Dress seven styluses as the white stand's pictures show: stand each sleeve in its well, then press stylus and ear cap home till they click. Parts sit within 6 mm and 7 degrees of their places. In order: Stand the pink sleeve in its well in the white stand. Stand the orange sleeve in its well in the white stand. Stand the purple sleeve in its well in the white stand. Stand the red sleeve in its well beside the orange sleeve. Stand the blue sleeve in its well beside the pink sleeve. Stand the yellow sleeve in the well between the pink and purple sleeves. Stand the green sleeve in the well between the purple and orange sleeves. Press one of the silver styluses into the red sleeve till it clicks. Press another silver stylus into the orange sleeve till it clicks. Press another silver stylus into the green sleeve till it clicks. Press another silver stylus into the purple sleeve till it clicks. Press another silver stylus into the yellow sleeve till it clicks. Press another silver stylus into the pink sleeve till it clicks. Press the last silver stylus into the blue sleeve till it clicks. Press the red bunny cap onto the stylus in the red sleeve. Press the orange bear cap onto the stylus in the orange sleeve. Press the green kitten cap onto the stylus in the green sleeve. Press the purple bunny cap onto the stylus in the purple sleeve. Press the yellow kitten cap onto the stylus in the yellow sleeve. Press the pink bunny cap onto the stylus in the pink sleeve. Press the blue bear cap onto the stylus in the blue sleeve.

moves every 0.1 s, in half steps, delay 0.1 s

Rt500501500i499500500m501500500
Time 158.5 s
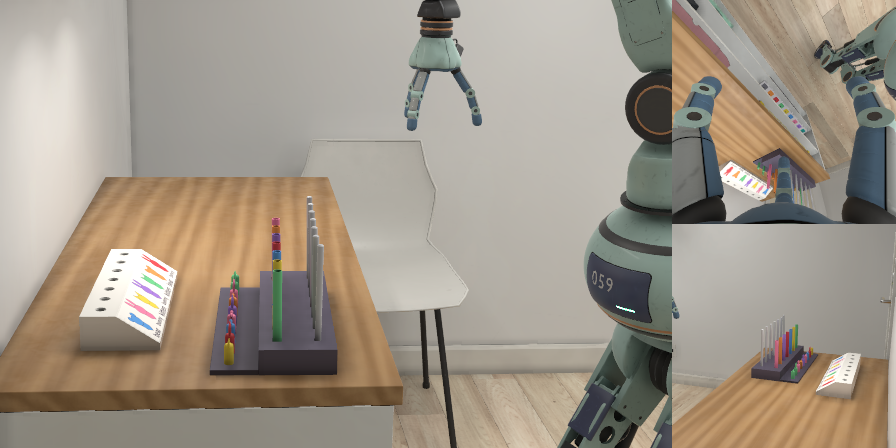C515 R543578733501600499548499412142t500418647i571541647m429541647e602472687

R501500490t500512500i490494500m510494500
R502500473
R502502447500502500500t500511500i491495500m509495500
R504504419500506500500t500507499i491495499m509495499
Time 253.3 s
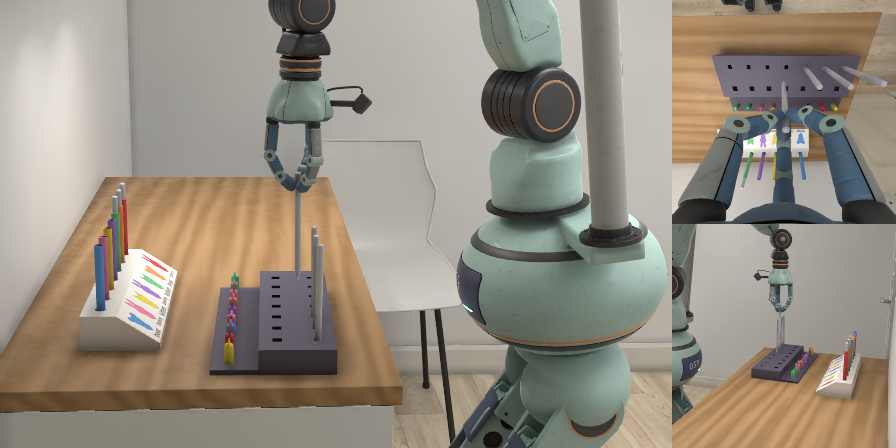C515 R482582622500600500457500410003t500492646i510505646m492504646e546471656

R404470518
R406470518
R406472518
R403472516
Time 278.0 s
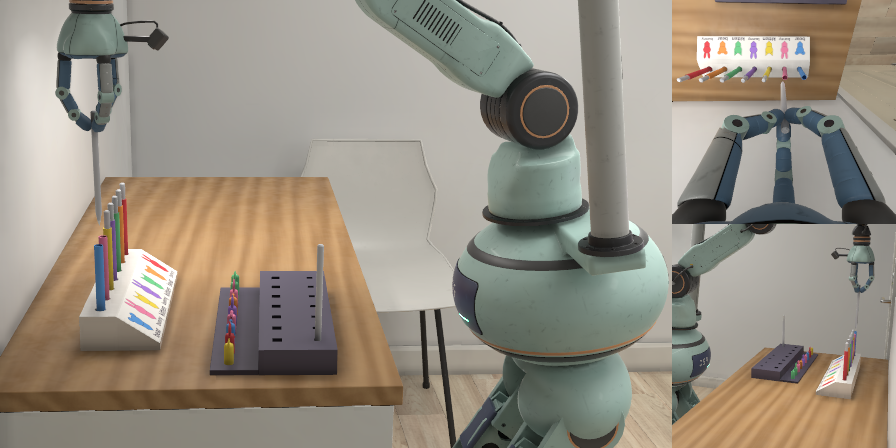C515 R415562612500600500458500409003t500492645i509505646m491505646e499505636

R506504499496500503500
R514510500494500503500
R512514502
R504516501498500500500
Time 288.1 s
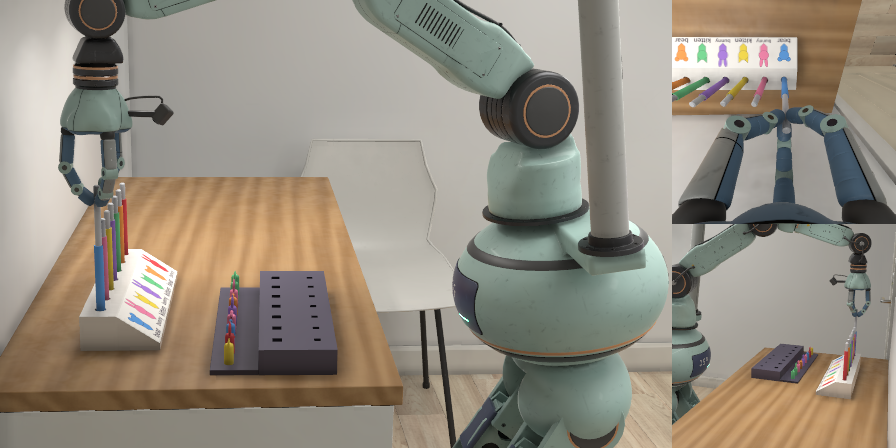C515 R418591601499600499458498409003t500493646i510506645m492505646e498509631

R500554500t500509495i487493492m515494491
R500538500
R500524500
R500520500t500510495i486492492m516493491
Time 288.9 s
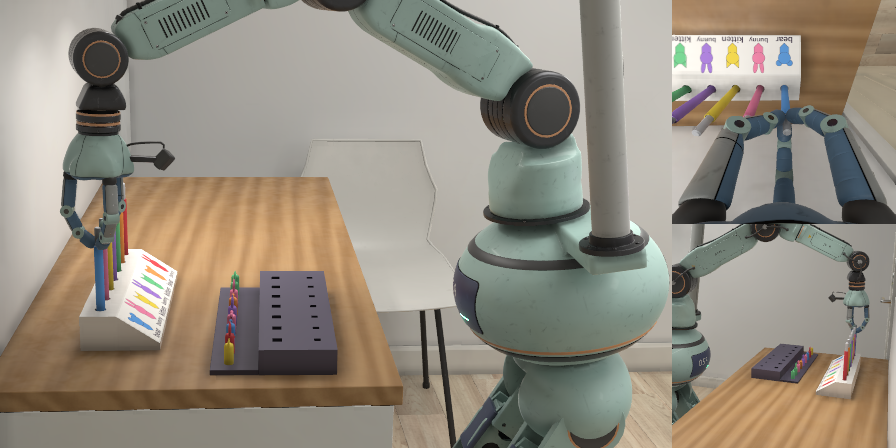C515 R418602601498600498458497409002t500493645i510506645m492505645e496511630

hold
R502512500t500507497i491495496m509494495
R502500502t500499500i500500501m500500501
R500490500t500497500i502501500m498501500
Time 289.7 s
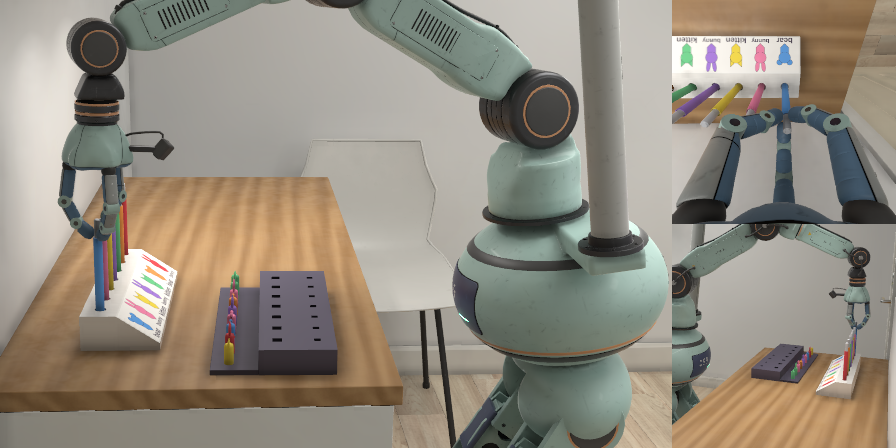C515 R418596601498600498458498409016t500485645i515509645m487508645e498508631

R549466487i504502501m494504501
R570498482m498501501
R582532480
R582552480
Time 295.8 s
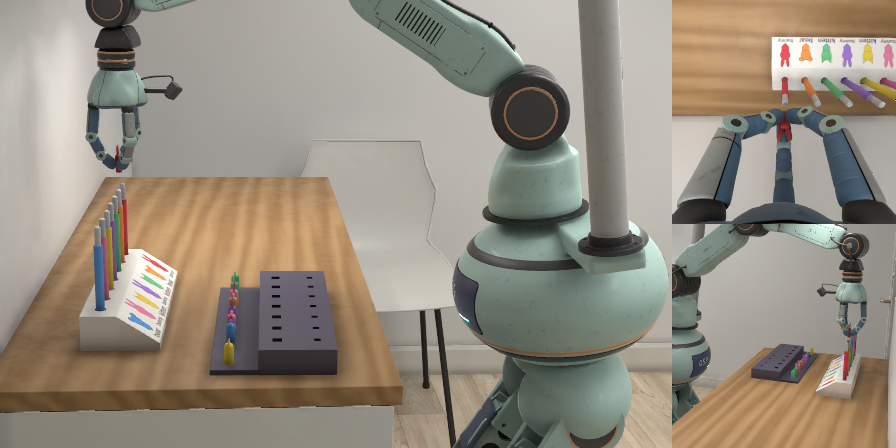C515 R411588669500600500458500409005t500491646i509505645m490505646e495507661

R502502500
R506506499500496502500
R508508499500494502500
R508508501500492500500
R504508501
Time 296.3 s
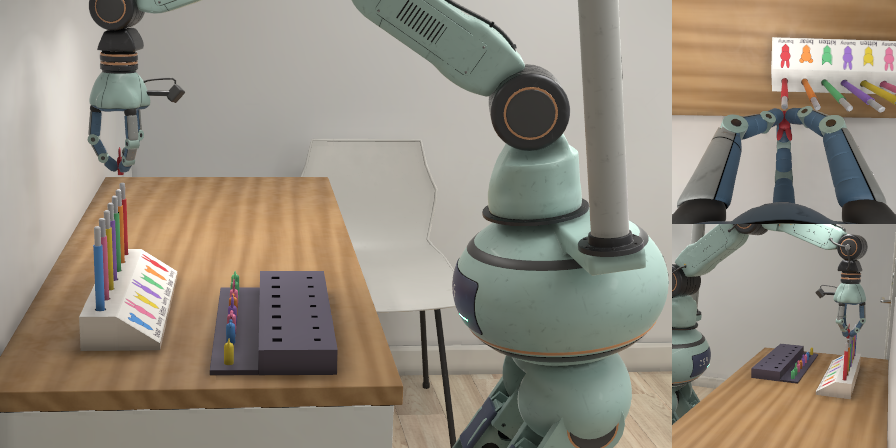C515 R412589669500600500461500408005t500491646i509505645m490505646e497505661

R502508500
R500510500
R500510500
R500510500
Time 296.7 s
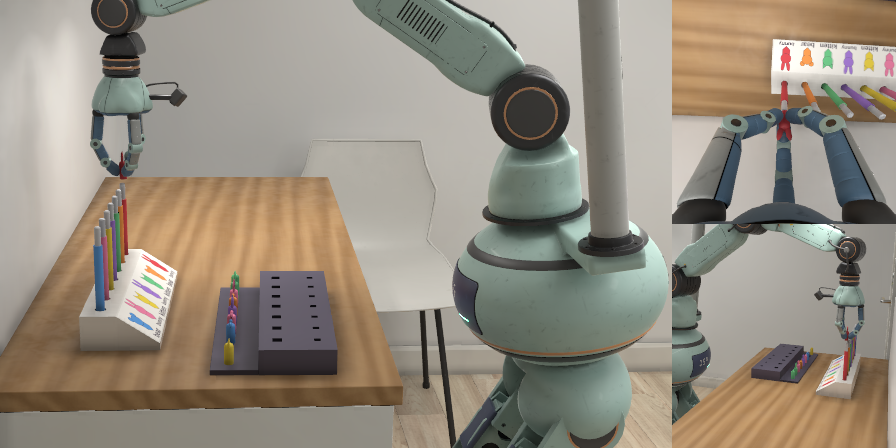C515 R413591669500600500462500407006t500490646i509506646m489506647e496506661

R500508500
R500508500
R500510500
R500500500
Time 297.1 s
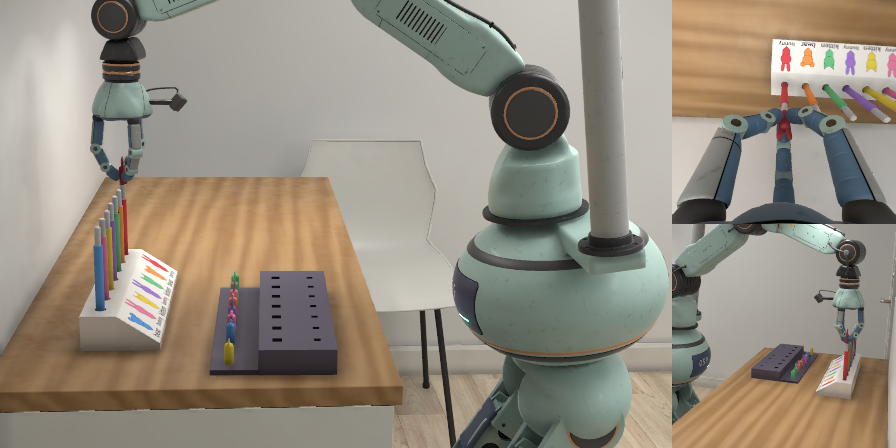C515 R413593669500600500462500407006t500490646i509506646m489506647e496506661

hold
hold
Rt499513493i483494491m521488486
Rt499513493m521488485
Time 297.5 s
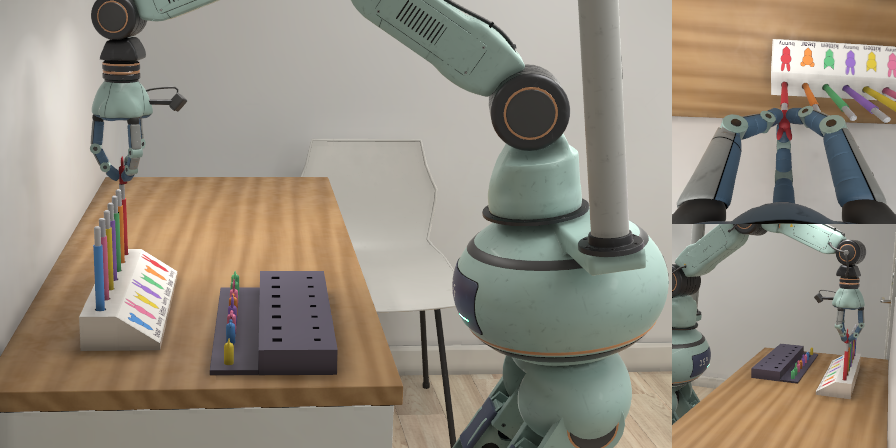C515 R413593669500600500462500407006t500490646i509506646m489506647e496506661

Rt499513493
Rt499513493i483493490
R498498500t499513493
R498496500t499513493i483491489
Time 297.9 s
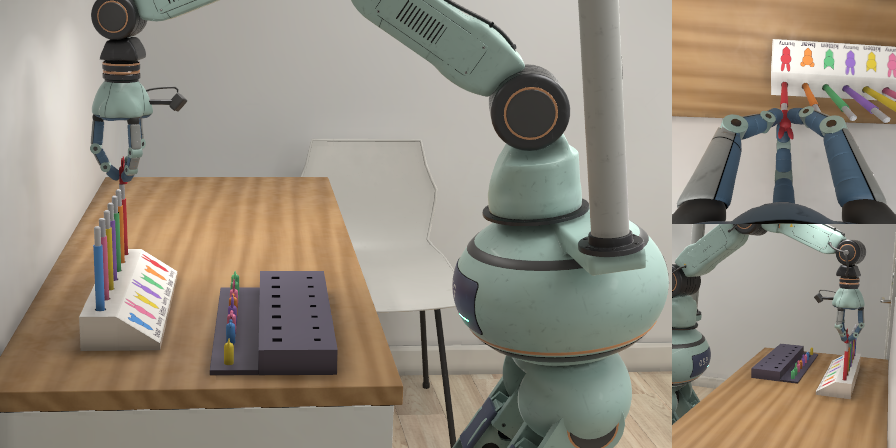C515 R413593669500600500462500407007t500490646i509508646m489505646e496506661

R498498500t499510495i487491492m520493489
R498502500t499508496i491491494m518496491
R498506500t498508496
R500508500t498508496i491491494m519495490
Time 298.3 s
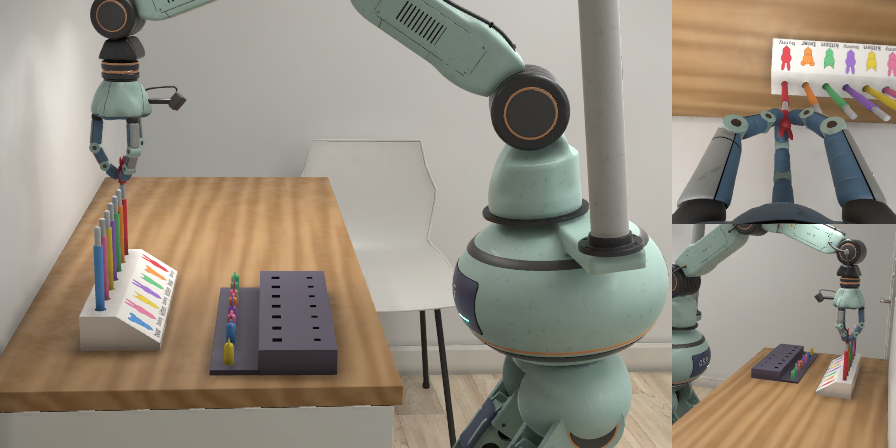C515 R412593669500600500462500407007t500490646i509509646m489504646e496507661

R500508500t498508495
R500508500t498508496i489491493
R500506500t498509496i488492493m517494490
Rt498509496
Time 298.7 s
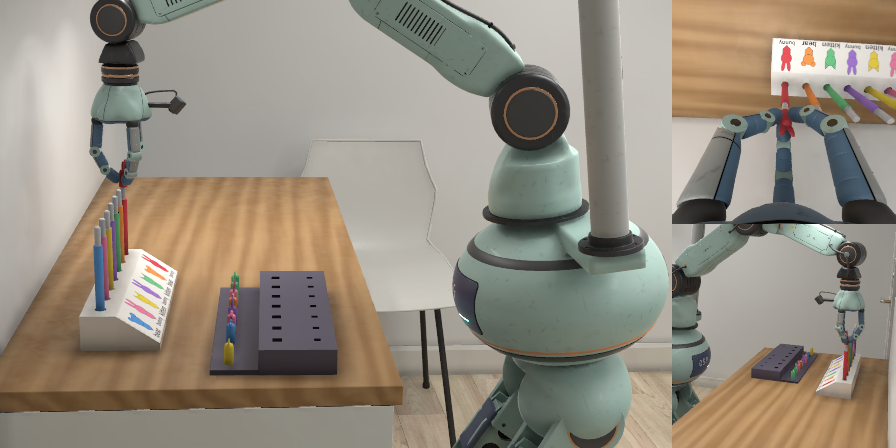C515 R412594669500600500462500407007t500489646i512507647m491505646e495507661

Rt499509495
Rt499509495i487492492
R500502500t499509496m516495491
R498508500t499508496i488493493m515495491
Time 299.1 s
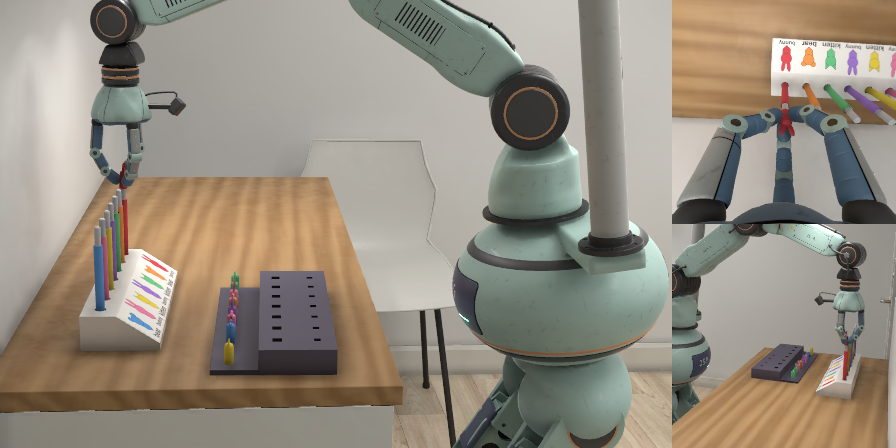C515 R412594669500600500462500407007t500489646i512507647m491505646e495507661

R498518500t499507497m515495492
R498522500t499507496m514495492
R498524500t499507496
R500520500t499507497i488494494m513495493
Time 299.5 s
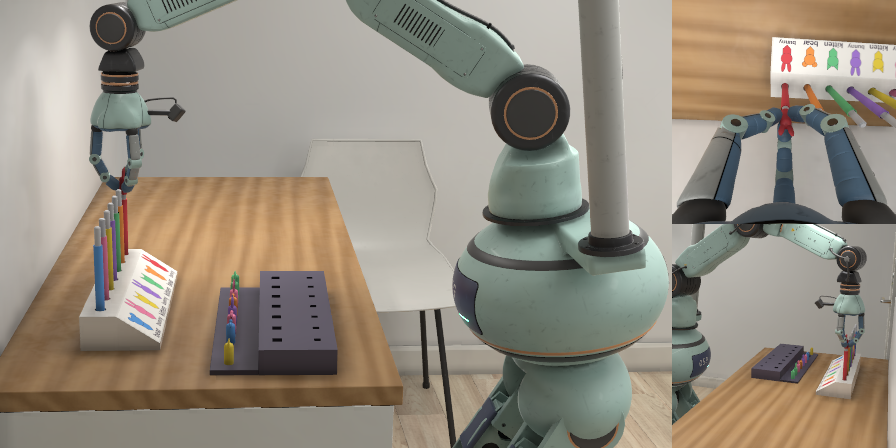C515 R412598669500600500462500407007t500489646i512506647m491506646e494509661

R500516500
Rt499508496i487494493m514494492
R500514500t499509495i485493492m515494491
Rt499511495i483493491m516493491
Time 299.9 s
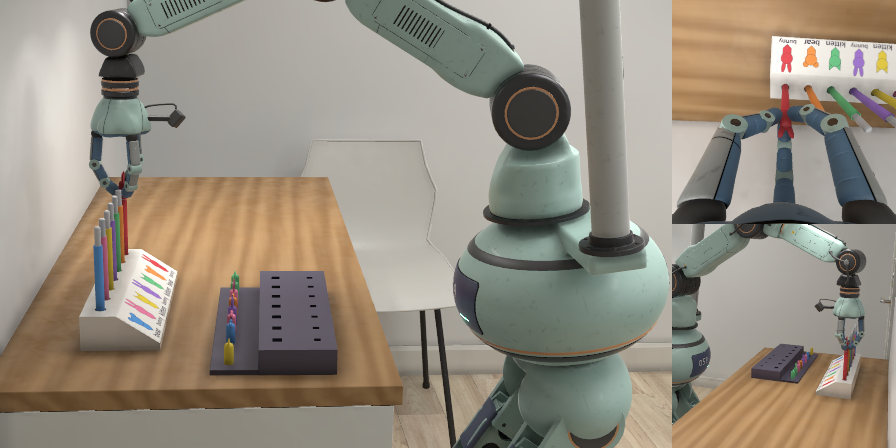C515 R412599669499600500462500407007t500489646i512506646m492506646e494509661

Rt499510495
Rt499510495
R500516500t499510495
R500518500
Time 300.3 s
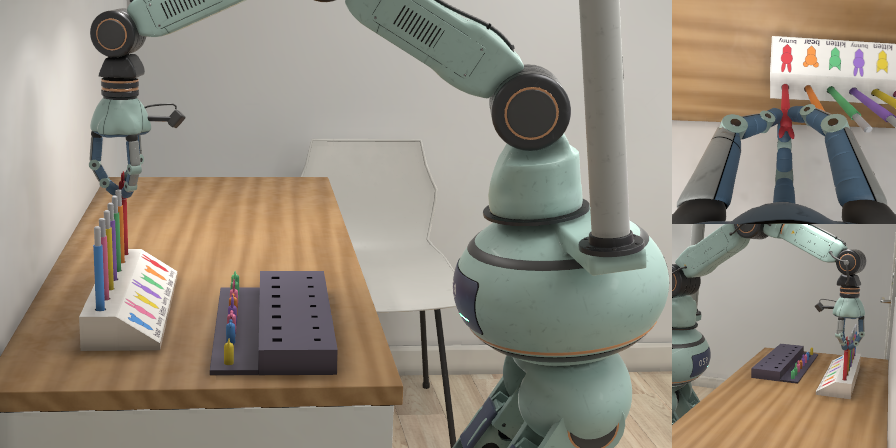C515 R412599669499600500462500407007t500490646i512507646m492506646e494509661

hold
hold
R500508500t500505498i491496496m508497496
R500500500t500499500i499500500m501500500
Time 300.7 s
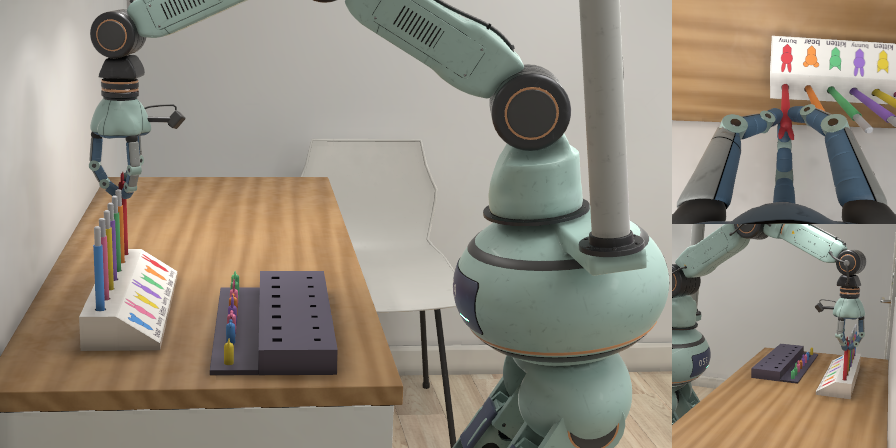C515 R412599669500600500462500407007t500490646i512507646m491506646e494509661

R500486500t500498500i502501500m498501500
R500470500t500496500i503502500m497502500
R500448500t500489500i509505500m491505500
R506436497t500487500i511506499m488506500
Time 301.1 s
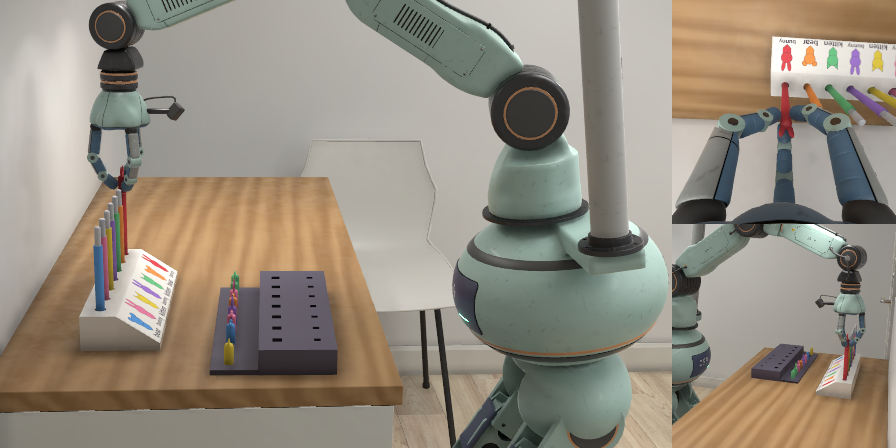C515 R412593669500600500462500407016t500485646i516509647m488508646e495507661

R529452478t500490500i507504499m491505500
R552478456i502502500
R567508444
R572536439500502500500
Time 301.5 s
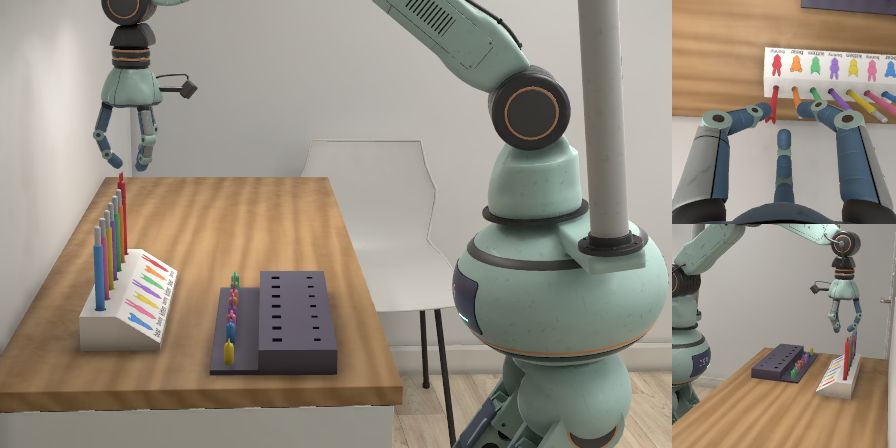C515 R422588661499600500462500407034t500475646i522513646m479513646e504496657

R570552439498504500500
R568556442
R569556443500502498500
R569556443500504498500
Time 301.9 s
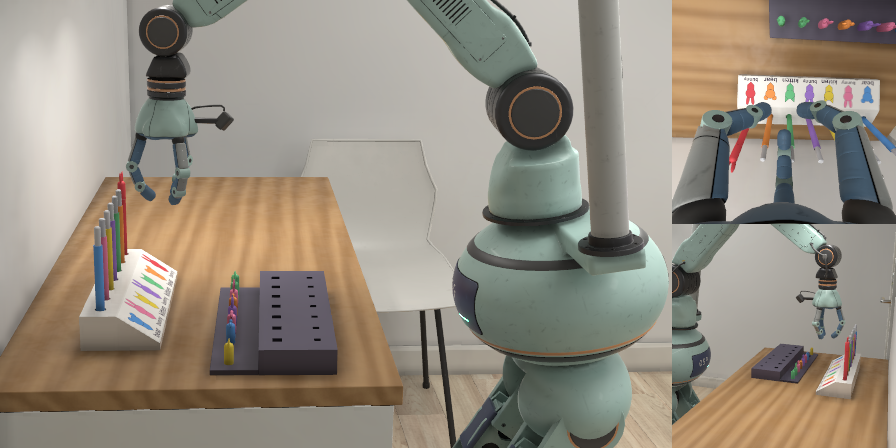C515 R437600648499600500460500408034t500475646i522513647m479513646e511490652

R568558442
R570558441500504500500
R568556442
R565554444
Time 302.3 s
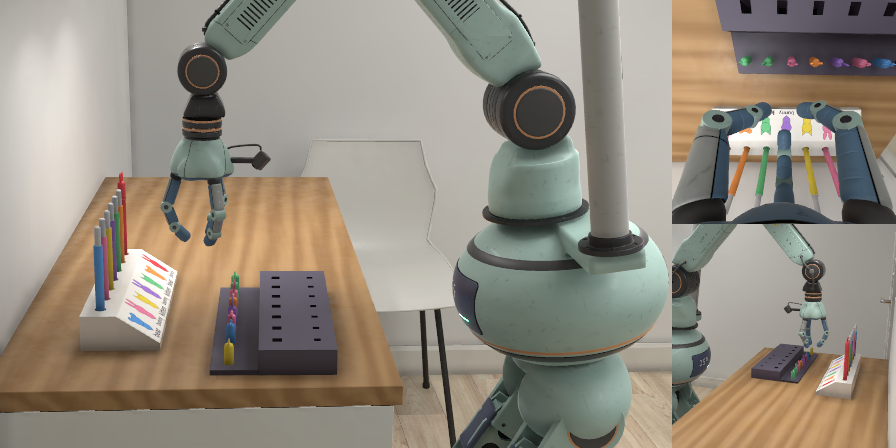C515 R453612635499600501458500409034t500475646i522513647m479513646e513488646

R554552454498500498500
R541548466
R523536480
R509524491
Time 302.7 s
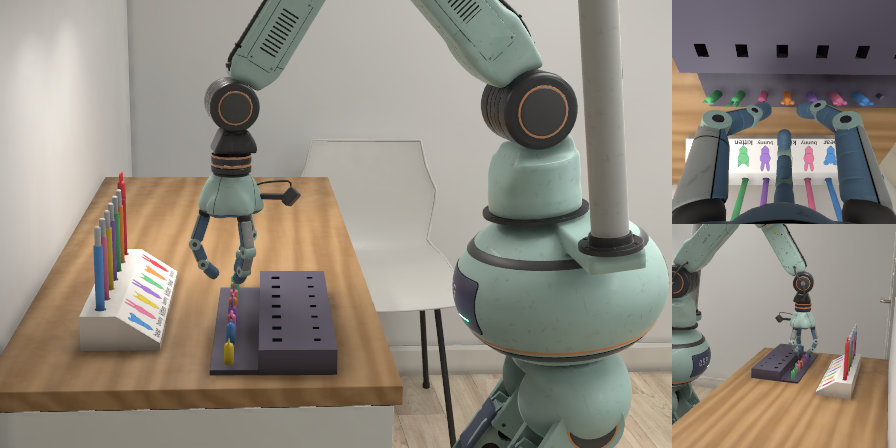C515 R462622628500600500458500409034t500475646i522513647m479513646e512490642

R504512497
R500504500
hold
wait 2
R500516502t500504501i496497500m503498501
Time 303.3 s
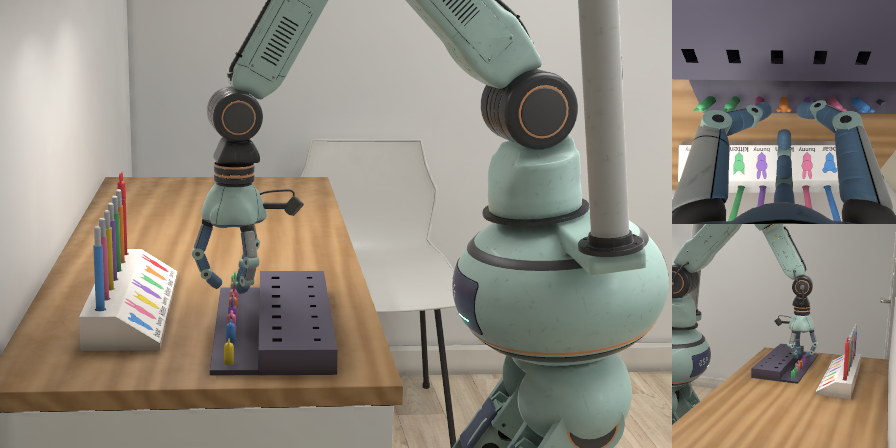C515 R462624627500600500458500409034t500475646i522513647m479513646e511490641

R500530502
R500538500t500504500i496497500m503498500
R498534500t500506500i495497500m505497500
R500524500t500506500i495497500m505497500
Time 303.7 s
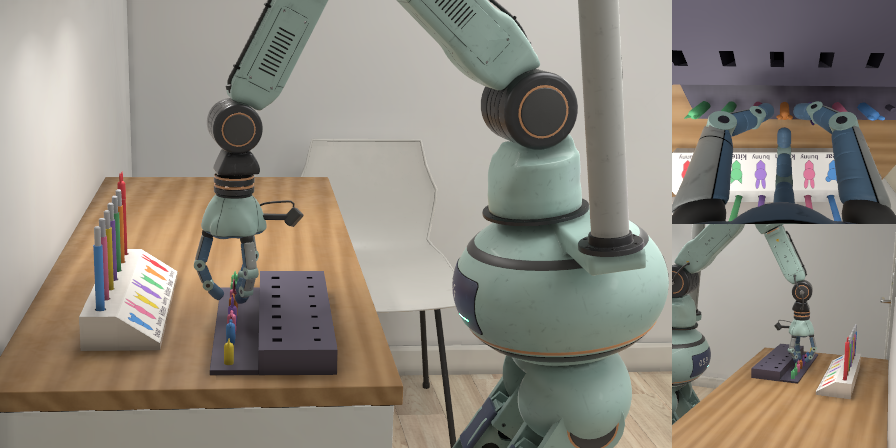C515 R462629628500600500458500409027t500479647i518510647m481511647e508494641

R500514500t500505500i495497500
Rt500506500i495497500m505497500
R500502500t500506500i495497500m505497500
Ri495497500m505497500
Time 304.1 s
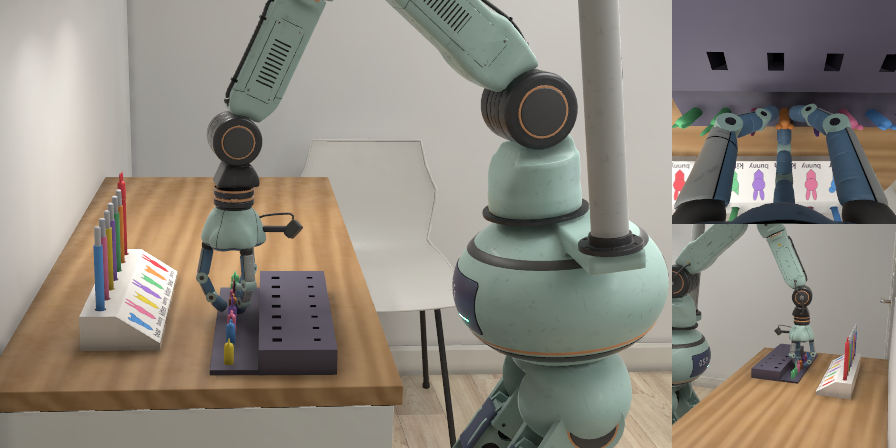C515 R462633628500600500458500409013t500486647i512507647m487508647e506496640

Rt500504500i495497500
R500490500t500505497i494497496m506496496
R500480500t500509494i488494492m511493492
R500468500t500512493i484491489m516490489
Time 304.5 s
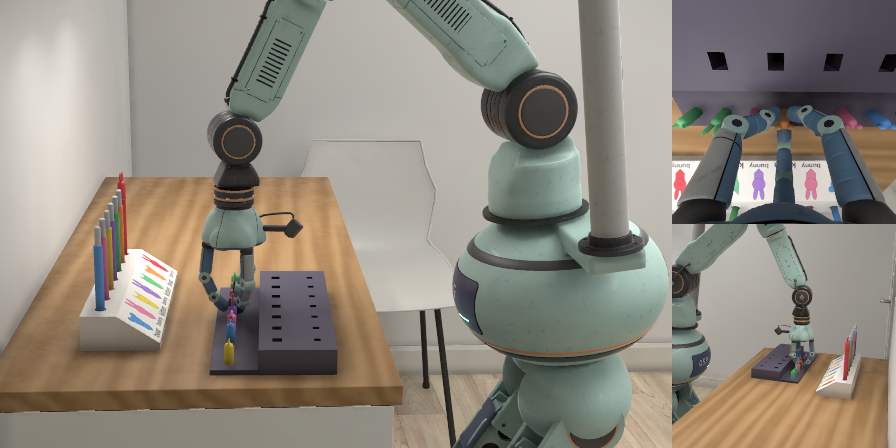C515 R462631628500600500458500409008t500489647i510506647m489507647e507494640

R498456502
R489442508i486493492m515491491
R474430516
R452430529i487494492
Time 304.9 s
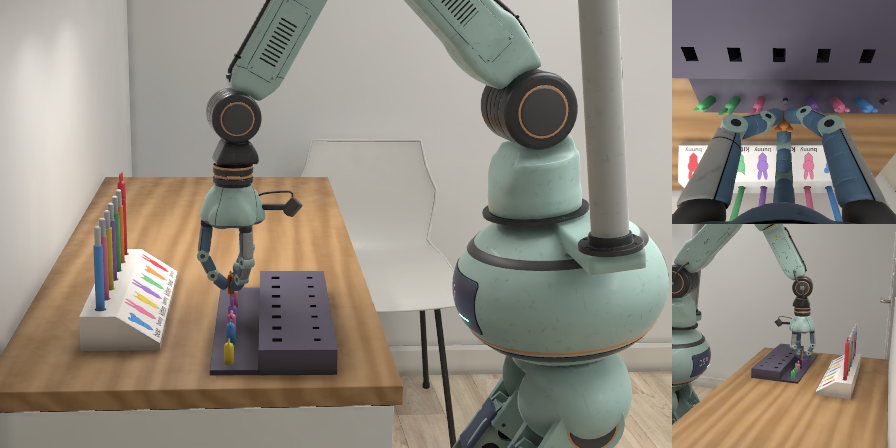C515 R460621629500600500458499409005t500490646i509504646m489506646e513488643

R435438540
R427444543
R427444543
R428444545
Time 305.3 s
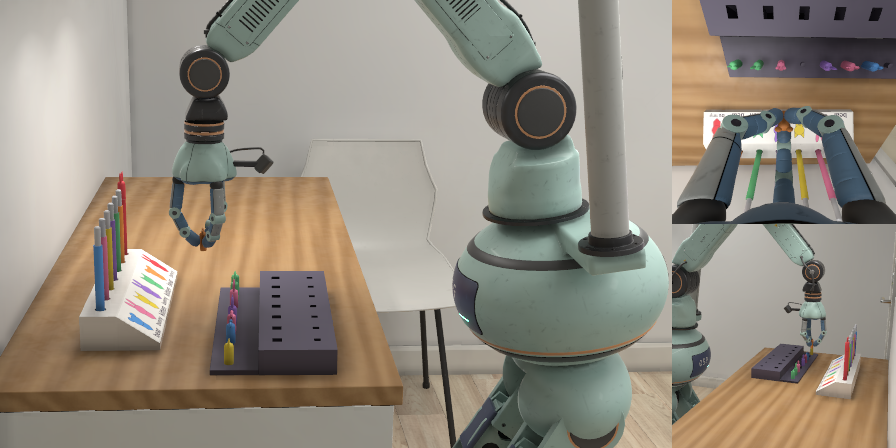C515 R446607637500600499458499409005t500490646i509504646m489506646e512489648

R428444545
R426444545
R425446543
R425450543
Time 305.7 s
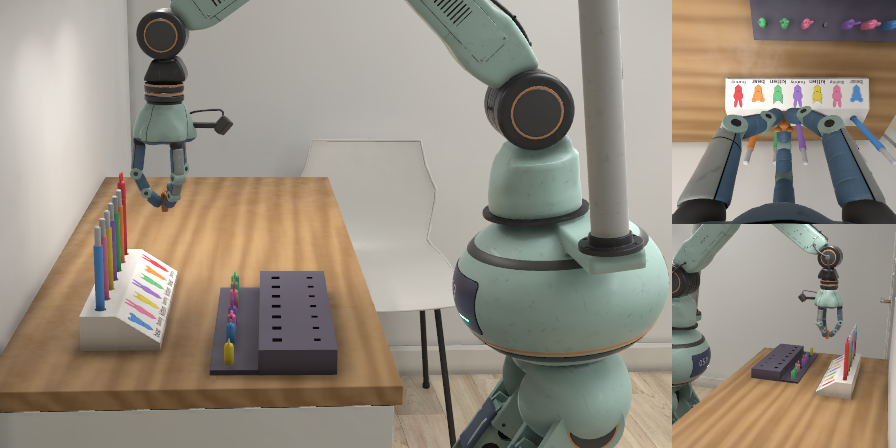C515 R432596646500600499458499409005t500490646i509504646m489506646e508492651

R428456545
R437472540
R448488530
R468504517
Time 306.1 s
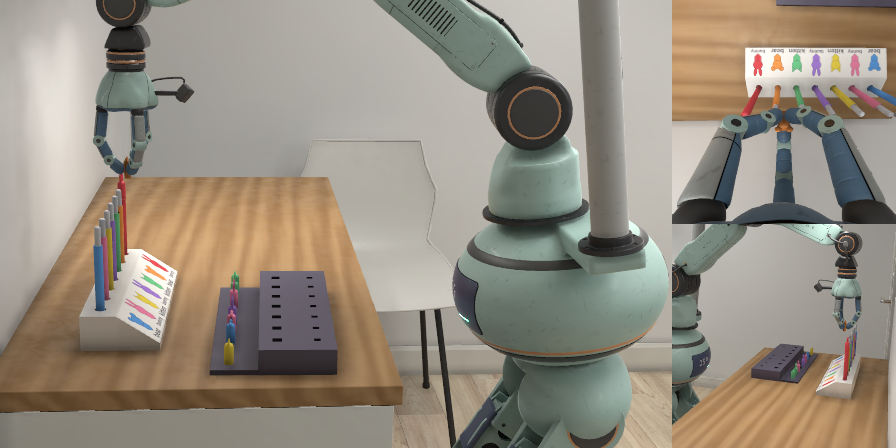C515 R415586656500600499458499409005t500490646i509504646m489506646e498503655

R487514508
R498512502
hold
hold
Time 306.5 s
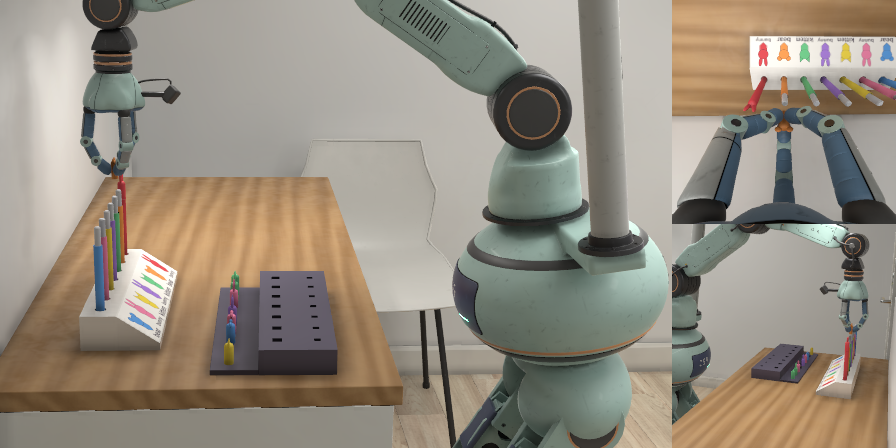C515 R412588657500600499458499409005t500490646i509504646m489506646e497505656

Ri486495492
hold
hold
R502502500
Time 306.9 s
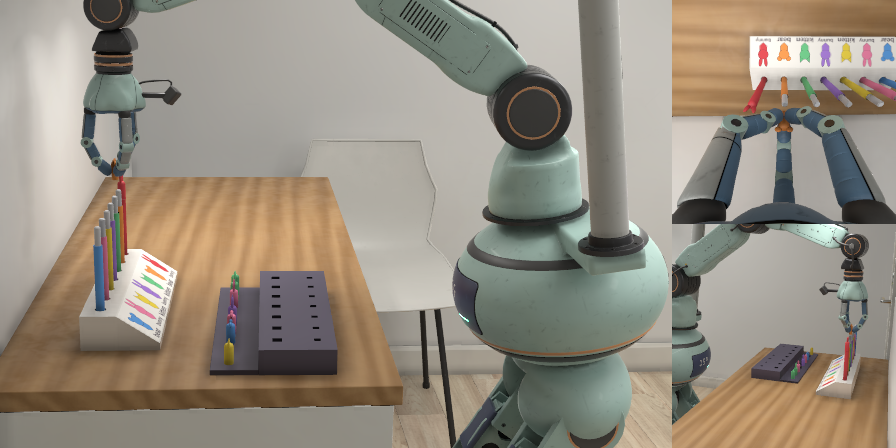C515 R412588657500600499458499409005t500490646i508505646m489506646e497505656

R504506499502498500500
R506508499
R506508499
R504508499
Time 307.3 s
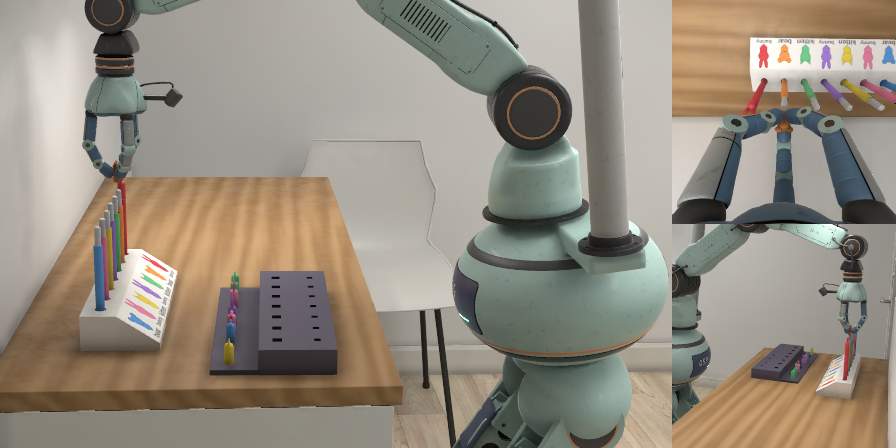C515 R413589657500600500459500409005t500490646i508505646m489506646e497504656

R502508500
R500508500
R500508500
R500510500
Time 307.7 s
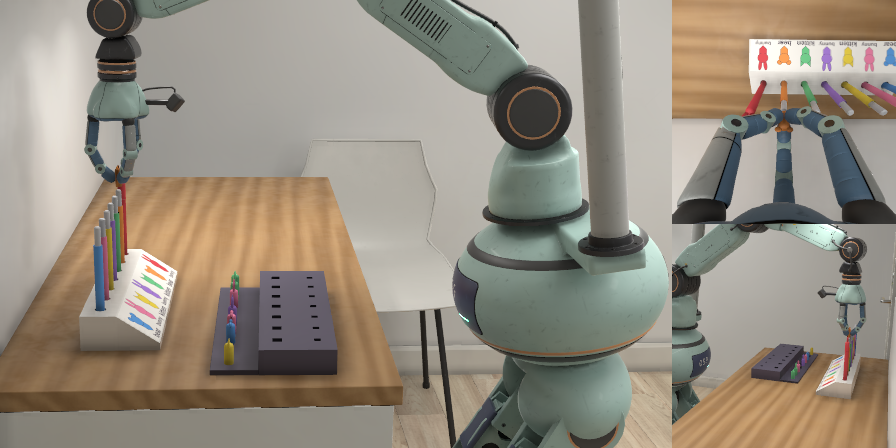C515 R414591657500600500459500409005t500490646i508505646m489506646e497504655

R500510500
R500508500
R500508500
R500508500
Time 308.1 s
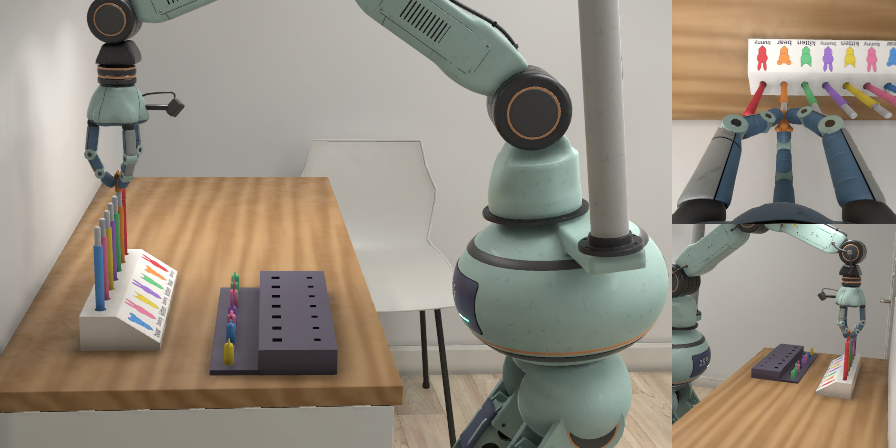C515 R414593657500600500459500409006t500490646i509505646m489507647e497505655

hold
hold
hold
R500510500
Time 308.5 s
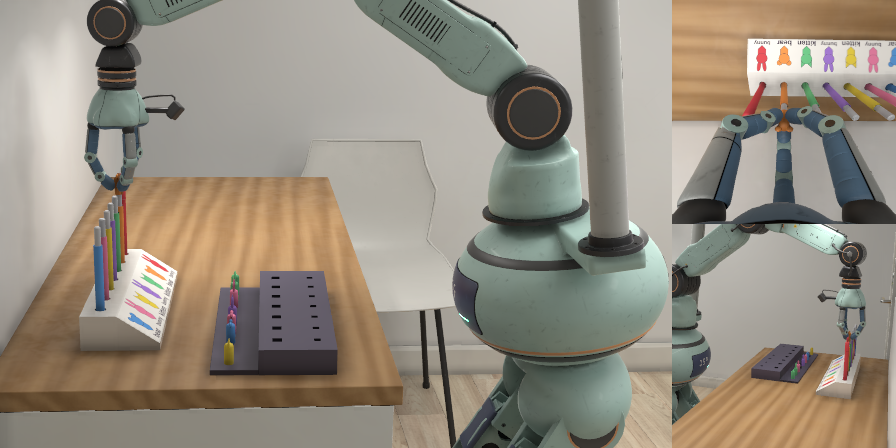C515 R414594657500600500459500409007t500490646i509506646m488507647e497505655

R500518500t499510495i486494492m517491490
R500524500
R500524500
R500522500
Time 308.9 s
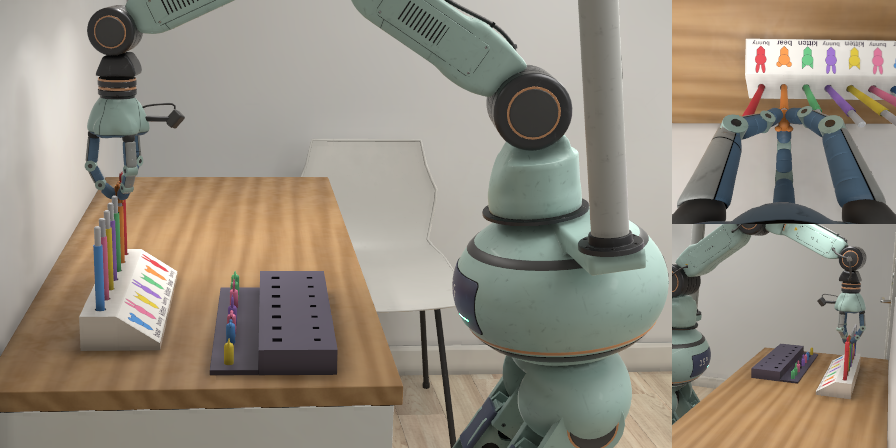C515 R414598657500600500459500409007t500490646i509506646m489507647e496506656

R500518500
hold
hold
R500508500t499508496i490496494m513493493
R502500500t500503499i496498498m504498498
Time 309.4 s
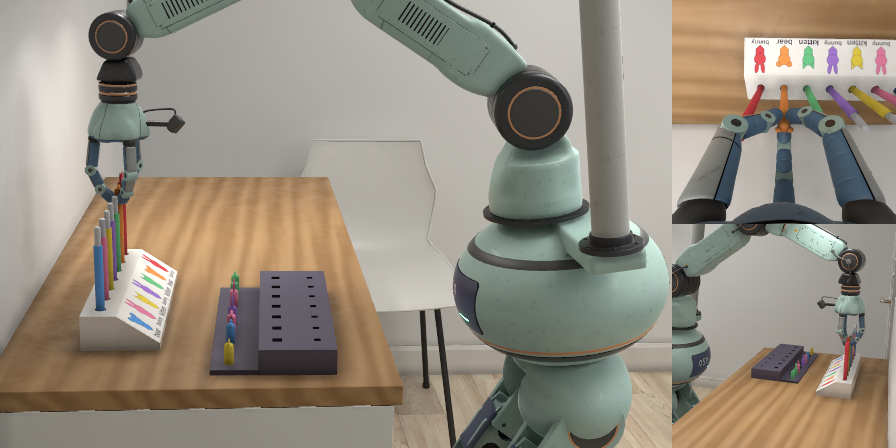C515 R414599657499600500459500409007t500490646i509506646m489507646e495506655

R500486500t500499500i501500500m499500500
R500470500t500497500i502501500m497501500
R500448500t500495500i504502500m496502500
R506436499t500486499i512507499m489506499
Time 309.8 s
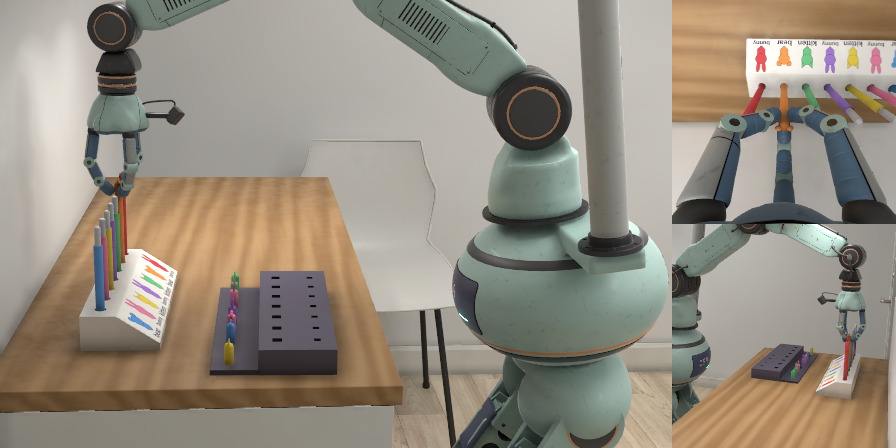C515 R414593657500600500459500409013t500487646i512507646m486508647e497504655

R536452499t500488500i510506500m491505500
R566480498m494503500
R581516498500502500500
R581548498
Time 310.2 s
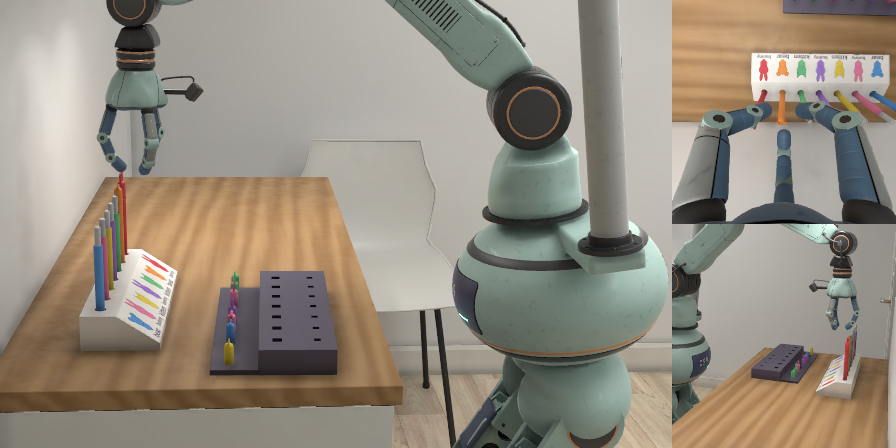C515 R426588657499600500458500409034t500475646i521512646m478513647e507493655

R574566497
R572570498
R572570498
R572570498
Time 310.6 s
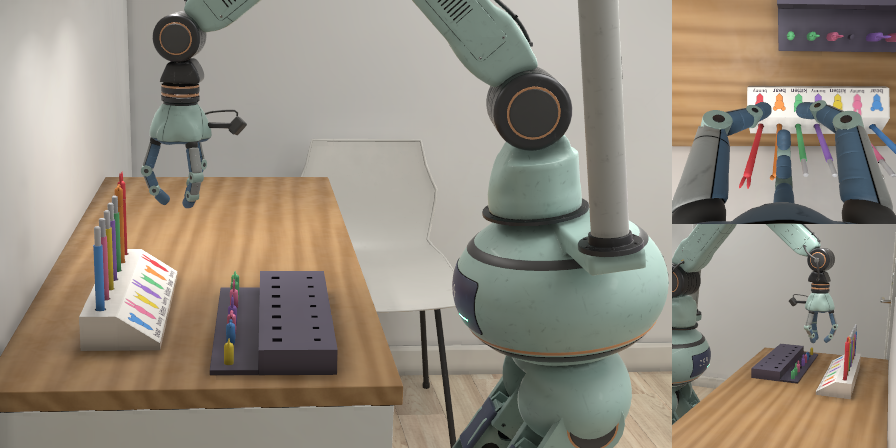C515 R442603656499600500458500409034t500475646i521513646m478513647e512488655

R572570498
R568570498500502498500
R554560498
R540550498
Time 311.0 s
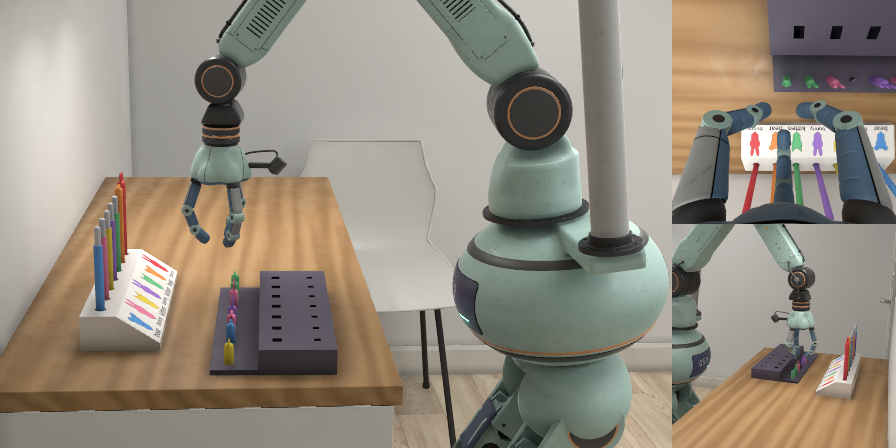C515 R457618656500600500457500410034t500475646i521513646m478513647e512488655

R524536499
R510524499
R502512500
R500504500
